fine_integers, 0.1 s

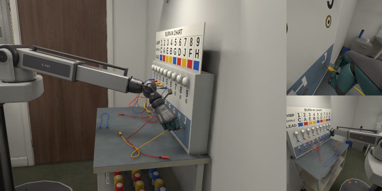R 788 -418 90, 44 -1 -90, -1 -100 1, 0, tips 20 38 104, 19 58 103, 7 32 69, -8 29 63, -17 31 56. Base. Camera 398 -1246 469, 26 94 -23, 97 -26 2
78787,-41753,8998,30508,-69,7117,0,1980,3809,10393,1906,5769,10348,683,3214,6937,-755,2886,6350,-1720,3082,5623,0,0,0

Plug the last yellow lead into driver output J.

78882,-41715,8934,30865,181,5913,0,2080,4808,9696,2022,5175,10055,673,3215,7005,-812,2926,6279,-1589,3095,5644,-7,-2,-3
